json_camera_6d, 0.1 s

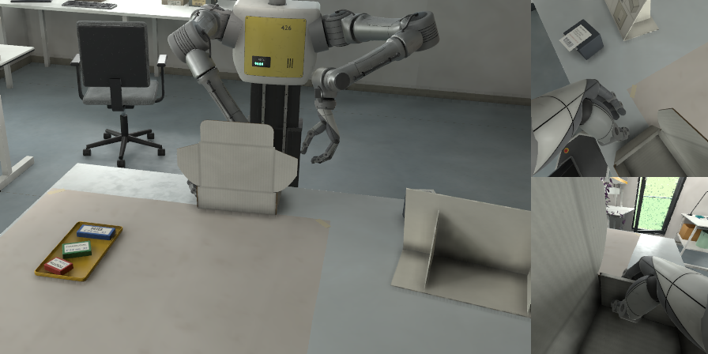R -197 53 2031, -11 99 -7, -99 -10 11, 13, tips 17 39 132, 25 67 134, 6 68 134, -11 68 131. L 136 -68 1969, -64 74 21, -76 -65 -1, 24, tips 15 -30 134, 25 -71 136, 6 -71 135, -11 -71 131. Base. Camera 975, 3 -90 -44
{"right": {"position": [-0.197, 0.053, 2.031], "rotation": [-0.100, -0.084, -0.991, -0.989, -0.098, 0.108], "gripper": 0.013, "thumb": [0.017, 0.039, 0.132], "index": [0.025, 0.067, 0.134], "middle": [0.006, 0.068, 0.134], "ring": [-0.011, 0.068, 0.131]}, "left": {"position": [0.136, -0.068, 1.969], "rotation": [-0.124, 0.167, -0.978, -0.762, -0.647, -0.014], "gripper": 0.024, "thumb": [0.015, -0.030, 0.134], "index": [0.025, -0.071, 0.136], "middle": [0.006, -0.071, 0.135], "ring": [-0.011, -0.071, 0.131]}, "base": [0.000, 0.000, 0.000]}

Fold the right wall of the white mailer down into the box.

{"right": {"position": [-0.195, 0.057, 2.038], "rotation": [-0.110, 0.005, -0.994, -0.985, -0.132, 0.109], "gripper": 0.000, "thumb": [0.015, 0.047, 0.130], "index": [0.024, 0.061, 0.133], "middle": [0.006, 0.065, 0.133], "ring": [-0.011, 0.065, 0.131]}, "left": {"position": [0.136, -0.068, 1.969], "rotation": [-0.124, 0.168, -0.978, -0.762, -0.648, -0.015], "gripper": 0.024, "thumb": [0.015, -0.030, 0.134], "index": [0.025, -0.071, 0.136], "middle": [0.006, -0.070, 0.135], "ring": [-0.011, -0.072, 0.131]}, "base": [0.000, 0.000, 0.000]}
